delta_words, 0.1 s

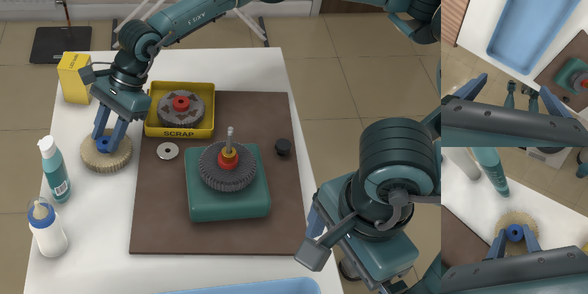R -189 759 650, -35 85 -39, -76 -1 66, 35. L 169 551 278, 0 100 0, -42 0 91, 110. Base. Camera 804, 3 76 64, 100 -5 0

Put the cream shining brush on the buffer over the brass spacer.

R right 1 up 18 near 1 tipaway 0 close 4 B500500500
